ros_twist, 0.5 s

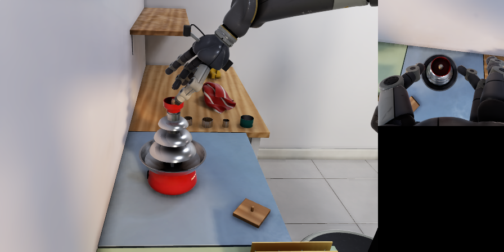R 782 -1 313, 62 5 -78, 9 -100 1, 80, tips 0 -52 176, 30 109 169, 0 51 178, -30 111 167. Base. Camera 783 826 628, -3 -89 -46, -100 2 4

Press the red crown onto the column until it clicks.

twist: {linear: {x: -0.103, y: -0.007, z: 0.085}, angular: {x: 0.00, y: 0.00, z: 0.00}}
gripper: {position: 0.086}
thumb: {thumb_x: 0.000, thumb_y: 0.002, thumb_z: 0.000}
index: {index_x: 0.000, index_y: 0.021, index_z: -0.018}
middle: {middle_x: 0.000, middle_y: 0.000, middle_z: 0.000}
ring: {ring_x: 0.000, ring_y: 0.014, ring_z: -0.010}
cmd_vel: {linear: {x: 0.000, y: 0.000}, angular: {z: 0.000}}
